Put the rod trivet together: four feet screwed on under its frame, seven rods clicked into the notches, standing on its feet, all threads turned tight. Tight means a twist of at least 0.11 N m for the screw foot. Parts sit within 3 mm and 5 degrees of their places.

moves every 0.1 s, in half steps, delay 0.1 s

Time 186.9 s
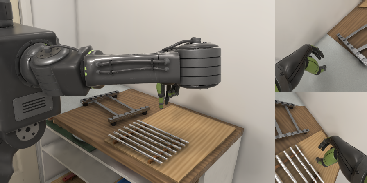C521 R526598477500600499532501595033t515523624i523571625m506571625r490541566l479539560e530533379 L428604563507599507425510435028t515475624i523432625m506431625r490460566l478461560e331541536

B470500500
B479500500
hold
hold
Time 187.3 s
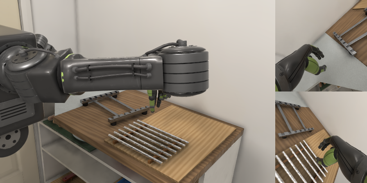C521 R517596466501600501532499595033t515523624i523571625m506571625r490541566l479539560e523533370 L419602552509599509425512435028t515475624i523432625m506431625r490460566l478461560e323541527

hold
hold
hold
hold
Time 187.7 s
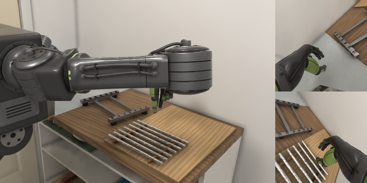C521 R520598469500600499532501595033t515523624i523571625m506571625r490541566l479539560e523533371 L422604555507599507425510435028t515475624i523432625m506431625r490460566l478461560e324541528

hold
hold
hold
hold
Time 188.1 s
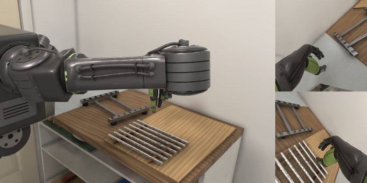C521 R519597468500600500532500595033t515523624i523571625m506571625r490541566l479539560e523533371 L421604554508599508425511435028t515475624i523432625m506431625r490460566l478461560e323541527

R498492498 L498492498
R497478495e500482500 L497478495e500482500
R498462498e500464500 L498462498e500464500
R500452500e500458500 L500452500e500458500
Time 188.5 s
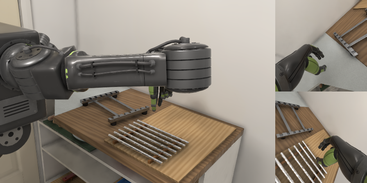C521 R519596468500600500532500595033t515523624i523571625m506571625r490541566l479539560e523532370 L421602554508599508425511435028t515475624i523432625m506431625r490460566l478461560e323540527

R500454500e500460500 L500452500e500460500
R498454498e500460500 L498454498e500460500
R498462498e500460502 L498464498e502460502
R498478498e502468502 L498478498e503468503
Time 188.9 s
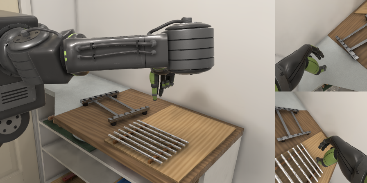C521 R519585468500600500532500595033t515523624i523571625m506571625r490541566l479539560e523523370 L421591554508599508425511435028t515475624i523432625m506431625r490460566l478461560e323531527

hold
hold
hold
hold
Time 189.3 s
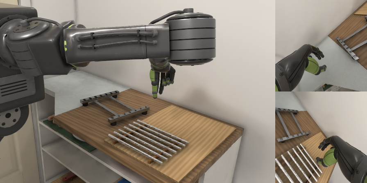C521 R519584468500600500532500595033t515523624i523571625m506571625r490541566l479539560e523519371 L421590555508599508425511435028t515475624i523432625m506431625r490460566l478461560e324527527

hold
R488514481502506498500t500505500i500495500m500495500 L510506510500504500500t500495500i500505500m500505500
R474532460505514497500 L521518525500506500500
R462550441509520496500i500495500m500495500 L533530538500510500500t500495500i500505500m500505500
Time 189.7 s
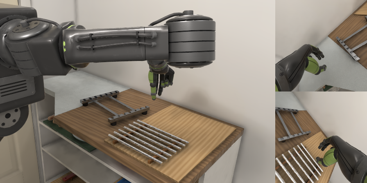C521 R518584467501600500533499594031t515524624i523570625m506570625r490541566l478539560e523519369 L422590555508599508424511435026t515474624i523433625m506433625r490460566l478461560e324527528

R455560431509526494500t500504500i500495500m500495500 L541536546500512500500t500496500i500504500m500504500
R450566426510528492500t500504500i500495500m500495500 L545540548502514498500t500492498i500504499m500504499r500500499l500500499
R450566426512526492500t501500500i500499500m500499500 L544540550502514498500t500498500i500501500m500502500r500500501l501500500
R450564428511526494500t501508498i500496499m500496498r500500499l500500499 L536532542502512500500t500492498i499504499m500504499r500500499l501500499e555500518
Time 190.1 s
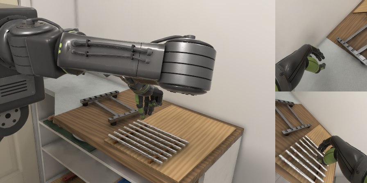C521 R508599451507599508551490585017t515531624i523562625m506562625r490541566l479539560e520528359 L432599566508599507418511443011t515465624i523440625m506439625r490460565l478461559e335528533

R462550447509522496500t501500500i500499500m500499500r499500500l501500500e497528493 L526522530502508498500t500503500i500499500m500499500r500500501l500500501
R483522476t500507498i500496499m500496499r500500499l500500499 L513508515t500503501
R497502495502502498500t501511496i499494498m500494498r500500497l501500497 L503500505i501498501m500498501
Rt501514496i499493498m500493497 L498500502500500500500
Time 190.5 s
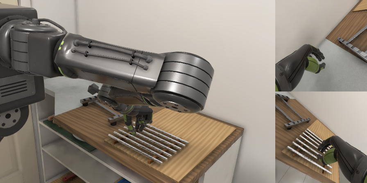C521 R502607443510599512561484578012t516534623i524560625m506560625r490540565l479539559e519535356 L437603572509599507416512448011t515466624i523440625m506440625r490460566l478461560e344528535

Rt499494502i500503501m500503501r500500502l500500501
Ri501506502r500500502l500500502 L498496498
Rr500500502
Rm500502501r500500501l500500501
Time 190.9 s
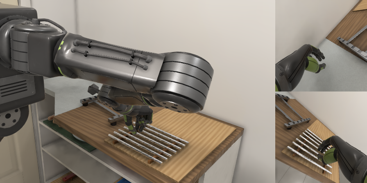C521 R502607443510599513561484578011t515534624i523560625m506560625r490540565l479539559e519535356 L437604572509599507415511448014t515468625i524439626m506439626r490460566l478461560e344528535

R495508495
R489524485500502500500 L498500500
R486534479502506498500e498526500
R487538477502506498500e500524502
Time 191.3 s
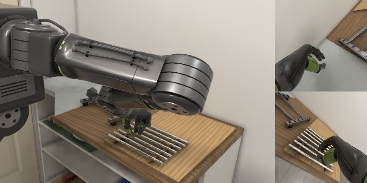C521 R501611441510599513562484577014t515532624i524561625m506561625r490540566l479539560e519536356 L437604572509599507416511448014t515468625i524439626m506439626r490460566l478461560e344528535

R490530479e499514504
R494512491500502500500e500508502 L500498498498500500500
Re500504498
hold
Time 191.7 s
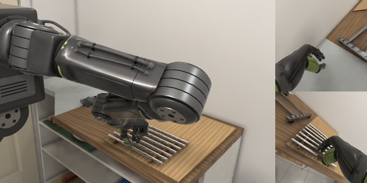C521 R499616438511599513564483575014t515532624i524561625m506561625r490540566l479539560e519540357 L437604572509599506416511448014t515468625i524439626m506439626r490460566l478461560e344528535

R500498498 L498498498
R500506498
R498518498
R498526500e500520510
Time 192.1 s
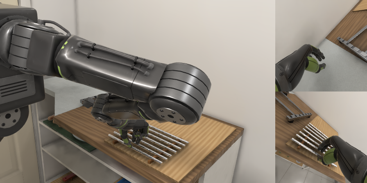C521 R499617438511599513564483575014t515532624i524561625m506561625r490540566l479539560e519540357 L437604572509599506415511448014t515468625i524439626m506439626r490460566l478461560e344528535

R500522500
R498514498
hold
hold
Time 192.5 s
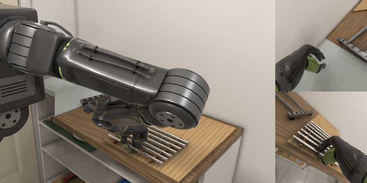C521 R499622438511599513564483575014t515532624i524561625m506561625r490540566l479539560e519543358 L437604572509599506416511448014t515468625i524439626m506439626r490460566l478461560e344528535

hold
Rt500504500i500495500m500495500
R500498498
Rt500504500i500497500m500498500
Rt500501499i500499499m500499499
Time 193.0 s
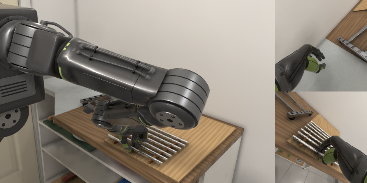C521 R499622438511599513564483575008t515535624i524558626m506558626r490540566l479539560e519543358 L437604572509599506416511448014t515468625i524439626m506439626r490460566l478461560e344528535

Rt501509497i499495498m500496498r500500498l500501498
Rt502517494i498491497m499491496r500500497l501500497
Rt502520492i498490496m499490495l501501497
R498496500r500500497l501501497
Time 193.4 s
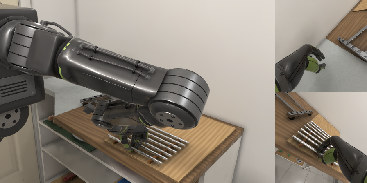C521 R499622438511599513564483575006t515536624i524557625m507557625r490540565l478539558e519543358 L437604572509599506416511448014t515468625i524439626m506439626r490460566l478461560e344528535

R498486500t502520492i498489496m499490495r500500497
R500474500r500500497l500500498
R500468498r500500497l500500498
R498470498
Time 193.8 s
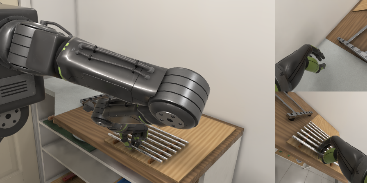C521 R499620438511599513564483575004t515537623i524556625m506556625r490540561l479540555e518542357 L437604572509599506415511448014t515468625i524439626m506439626r490460566l478461560e344528535

R498480498t502519493i498490496m500491496r500501497l500501498
hold
Rt502518493i498491496l500501498
Rt502517494r499501499
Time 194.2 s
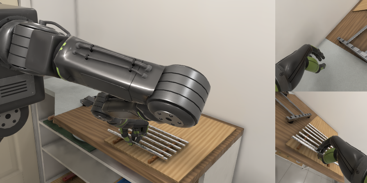C521 R499615438511599513564483575004t515537624i524556625m506557625r491541557l479541552e518540355 L437604572509599506416511448014t515468625i524439626m506439626r490460566l478461560e344528535

Rt502516494m500492496l500501499
Ri498491497r499501499
Rr500501499
R498498500
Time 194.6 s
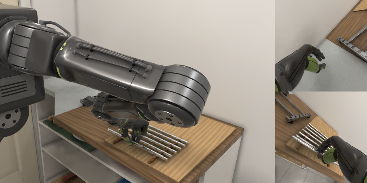C521 R499615438511599513564483575004t515537624i523556625m506556625r490542556l478542551e518540355 L437604572509599506416511448014t515468625i524439626m506439626r490460566l478461560e344528535

hold
R498496500
hold
Rt502515495i499492497
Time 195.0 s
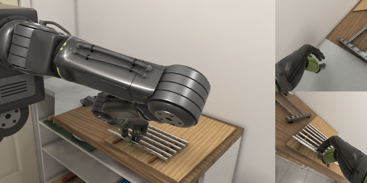C521 R499616438511599513564483575004t515537624i523556625m506556625r490543556l478542551e518540355 L437604572509599506415511448014t515468625i524439626m506439626r490460566l478461560e344528535

R505490507m500493497
R517474524
R518470551
R507476581500504500500e530504590
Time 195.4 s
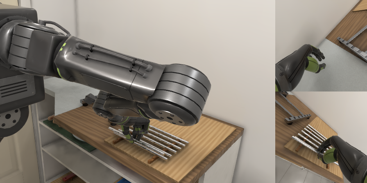C521 R501613441511599513564483575005t515537624i524556625m507557625r490543556l478542551e518540356 L437604572509599506416511448014t515468625i524439626m506439626r490460566l478461560e344528535

R497488602498506502500t501513495i499493497m499493497e532510626
R489494610498506502500m499494497e525510632
R487496610498504502500t501512496i499494498
R485494607498504502500t502514495i498494498m499493497
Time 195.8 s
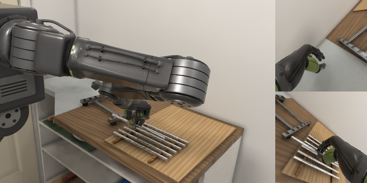C521 R502611458510599512566485574005t515537624i524556625m507557625r490543556l478542551e524541379 L437604572509599506416511448014t515468625i524439626m506439626r490460566l478461560e345528536

R485494607498506502500t502515494i498493497m499492496
R486496605500506502500e483506609
R488498606500506502500e476502603
R487496608500504502500t502518494i498490497m500491496e468502600
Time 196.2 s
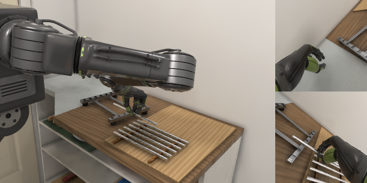C521 R498610485509599509569488571005t515537623i524556625m506556625r490543556l478542551e523544404 L437604572509599506416511448014t515468625i524439626m506439626r490460566l478461560e344528535

R487496608498504502500t502520492i498489496m500490495
R488496606498506502500t502521492
R488496604500506502500t502519492i498490496
R488496604500504502500t502518494i498491497m499491496
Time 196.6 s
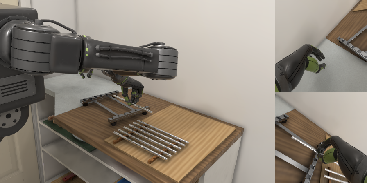C521 R496610509507600506572490568004t515537624i524556625m507556625r490543556l478542551e514544425 L437604572509599506416511448014t515468625i524439626m506439626r490460566l478461560e344528535

R488496604500504502500t502517494i498492497m499492496e433506586
R488498602500506502500t502516494e426500580
R491508582t502514495i498493497m499493497
R496526546t501513496
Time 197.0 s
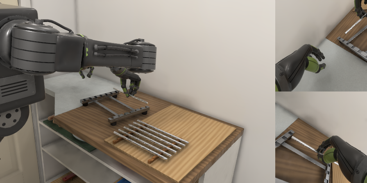C521 R493611532505600504575493565004t515537624i524556625m506557625r490543556l478542551e500546443 L437604572509599506416511448014t515468625i524439626m506439626r490460566l478461560e344528535

R501530515t501512496i499493498
R504516499m500494497
Ri499494498
Rt501512496
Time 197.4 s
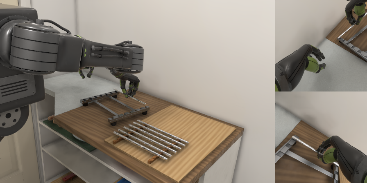C521 R492616539505600504576493565005t514536624i524556626m506556625r490543556l478542551e494549448 L437604572509599506416511448014t515468625i524439626m506439626r490460566l478461560e344528535

Rt501511497m500495498
Rt501510497i499495498
hold
R503496495
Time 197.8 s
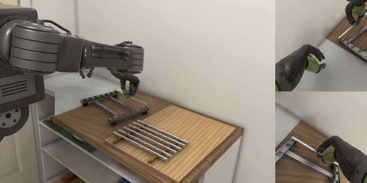C521 R492616539506600505576493565005t514536624i523556625m506557625r490543556l478542551e494549448 L437604572509599506415511448014t515468625i524439626m506439626r490460566l478461560e344528535

Rt501509497i500496499
R501496496m500496498
hold
hold
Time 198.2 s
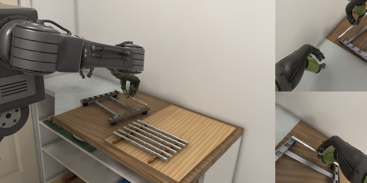C521 R493616538506600505576493565005t515536624i524556626m507557625r490543556l478542551e494549448 L437604572509599506416511448014t515468625i524439626m506439626r490460566l478461560e344528535

R500504498500504500500t501508497
R502510498500506500500
R502512498
R500510498500502500500t501510497i499495498m499495498
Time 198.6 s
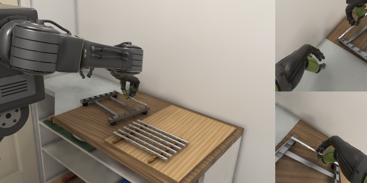C521 R493617539506600504577493563006t515536624i524556626m507557625r490543556l478542551e493550448 L437604572509599506416511448014t515468625i524439626m506439626r490460566l478461560e344528535

R501506496t501512496m499494497
R503502495t501513496i498494498
R501502494t502514496m500493497
R501502496t502515495i498493497
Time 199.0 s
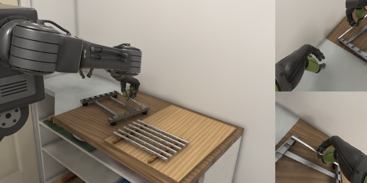C521 R493619539506600504578493563005t515536624i524556625m506556625r490543556l478542551e492551449 L437604572509599506416511448014t515468625i524439626m506439626r490460566l478461560e344528535

Rm499493497
Rt502513496
Ri499494498m499494497
Rt502512496
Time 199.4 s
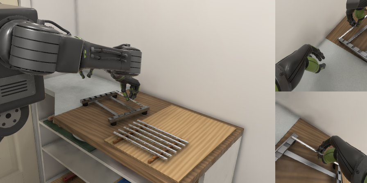C521 R493620539506600504578493563005t515537624i523556625m506556625r490543556l478542551e492551449 L437604572509599506416511448014t515468625i524439626m506439626r490460566l478461560e344528535

R500498498t501509497i500496499m500495498
Rt500503499i500498499m500498499
Rt500499500i500501500m500501500
Rt500497500i500503500m500504500
R499494496i500504500
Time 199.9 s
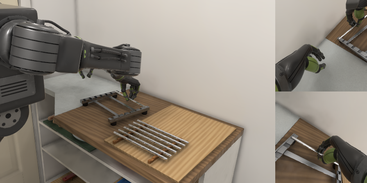C521 R493619539506600504578493563008t514534624i524557625m506557625r490543556l478542551e492551449 L437604572509599506416511448014t515468625i524439626m506439626r490460566l478461560e344528535

R499474496
R502452490m500502500r500499502l500499502 L503498495
R506454464500498500500i500501500r500499504l500499503e540468476 L520498482502498500500
R508468432500496500500r500497505l501498506 L544502466502498498500
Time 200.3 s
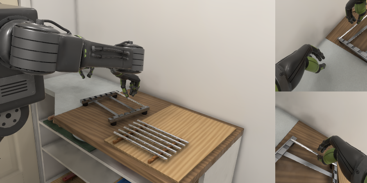C521 R493614538506600504578493563013t514533624i524560625m506561625r490542556l478542551e494549448 L437604572509599506416511448014t515468625i524439626m506439626r490460566l478461560e344528535

R512482406502496498500r500499506l500499504 L570504451503496497500
R513494392502496498500l500500503 L582506442503494497500
R513500384502494498500r500501503l500500502 L589506437503494497500
R513500384500494498500r500500502e557494414 L586506441505494497500e577526502
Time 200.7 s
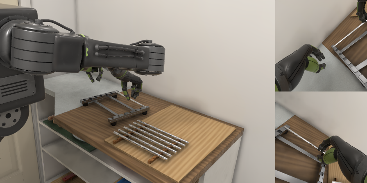C521 R495610521507600506576491565013t514533624i524561625m506561625r490540563l478540557e508545434 L450605563511599508417513445014t515468625i524439626m506439626r490460566l478461560e353533537

R512500386500494498500r500500502e549490412 L586506441505492497500e584524500
R510500386502494498500l500500501e542492409 L588506441503492495500e587526494
R511500384502494498500r500500501 L589506439503494495500
R513500384500494498500l501499501 L589506439503494497500
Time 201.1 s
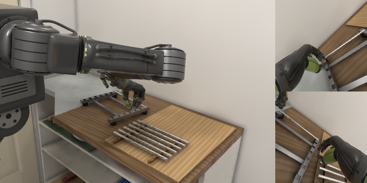C521 R498610493509599509572487569013t514533624i524561625m506561625r490540566l478540559e519544415 L472608549514598511421517441014t515468625i524439626m506439626r490460566l478461560e370538537

R512500386500494498500 L584508440503494497500
R512502386500494498500e515490391 L577510445503494497500e584522471
R512500388500494498500e506486385 L553524462503496497500e563522475
R510498388502494498500e496486376 L527538479
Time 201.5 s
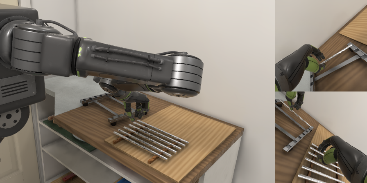C521 R501610469510599511568485572013t514533624i524561625m506561625r490540566l479539559e524543391 L490610537515598513424520438014t515468625i524439626m506439626r490460566l478461560e389544532

R508498387502494498500e483484368 L506542491
R508502395500494498500 L498534498
R505522428500496498500 L496532501
R502540464 L494536501
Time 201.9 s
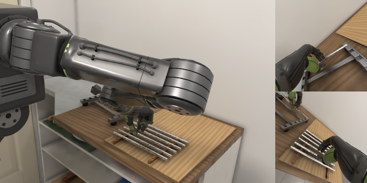C521 R503610448511599513565483574013t514533624i524561625m506561625r490540566l479539559e521539363 L493617535516598514425522438013t515468625i524440625m506440625r490460566l478461560e394549528

R502530490 L494538501
R502512500 Lm500498501
Li500498501m500497502
hold
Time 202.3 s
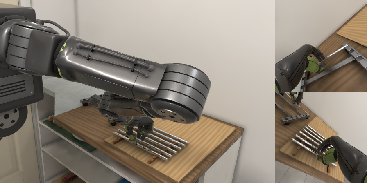C521 R503616443511598513565483574013t514533624i524561625m506561625r490540566l479539559e519541359 L493617535519597515425524438011t515468625i524441625m506442624r490460566l478461560e394550528

Lm501495503
R501498504 Li500497502
R501506504 L492528500i500496502m501494503
R500520502 L492514500
R500526502 L494500501m501494503
R498522502 L495488503
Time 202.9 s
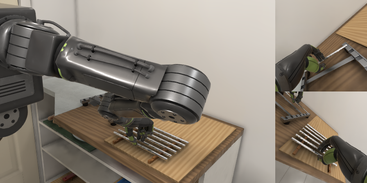C521 R503617443511598513565483574013t514533624i524561625m506561625r490540566l479539559e520541360 L493617535519597515425524438013t515468625i523440625m506440625r490460566l478461560e394550528

R498514502 L495480503
L496480501i500501499m500499501
Ri500501500 L501486504497500505500i500502499m499503499
R497500497 L511494515488500516500m499504498
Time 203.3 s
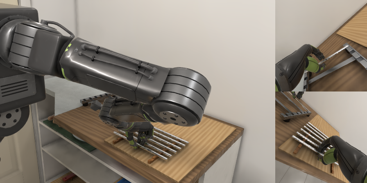C521 R504621443511598513565483574013t514533624i524561625m506560624r490540566l479539559e520543361 L493614535516598514425521438016t515468625i523438626m507435627r490460566l478461560e393548529

Rm500501501 L515506515486500517500e537480488
L509522508492500509500e523500489
L500526502498500502500e510512492
Rm501502501 L496520501
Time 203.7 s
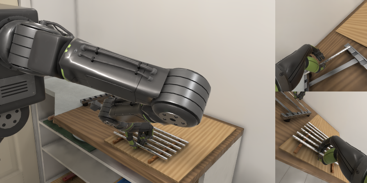C521 R504621443511598513565483574013t514533624i524561625m506561625r490540566l479539559e520543361 L495616538507600507423510437014t515468625i523439626m506439625r490460566l478461560e399546527

L496510501
hold
Rm500502501
hold
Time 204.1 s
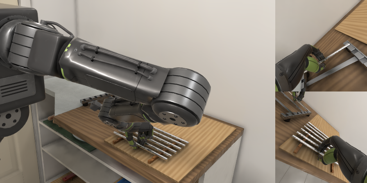C521 R504621443511598513565483574014t514533624i524561625m507561625r490540566l479539559e520543361 L495619538507600507423509437014t515468625i523439626m506439625r490460566l478461560e399547526

L498498500
R498500502t501504500i500496500m500501500 Lt500497499i500502499m500501499l501500499
R499500504m499500500 Lt500490497i499505498m500505498r500500498l501499498
R499498504t500504500i500497500m499500500 Lt500496499i500502500m500502500r500500499l500500499
Rt500503499i500499499m500498500r500500499 Lt501491497i499505499m500505498r500500498l500500499
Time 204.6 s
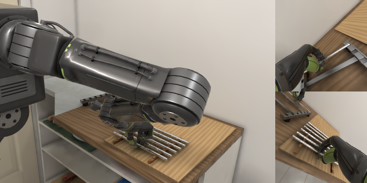C521 R504621443511598513565483574009t515536624i524559625m506560625r490540566l479539559e520543361 L495619538507600507423509437007t515463623i523441625m506441624r490460565l479461559e399547526

Rt501511496i499496498m500495498r500500497l500500498 Lt502484494i499509497m499508496r500500497l500500497
Rt502519492i498492496m500491496 Lt502482493m499509496
Ri498491496r500500497l501500497 Li499509496r500500497l501499497
Rt502518493i498490497m500491497r500500497 Lr500500497l501499498
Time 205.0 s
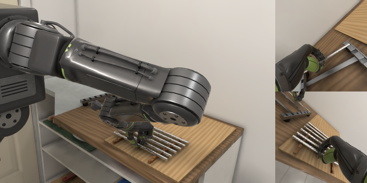C521 R504622444511599513565483574004t515539623i523558624m506558624r490540563l479539557e520543361 L495619538507600507423509437004t515461623i523442625m506442624r490460562l479461556e399547526

R498492502i499490497m499491496r500500497l501501498 L496494499i498509497l501499498
R498480502r500500497l500500498 L496492499t502484494r500500497l500500498
R496470499t502519493m499491496r500500497l500500498 L498488500t502485494l500500498
R497468497 L498484500t501486495i499508497m500507497r500499498l500500498
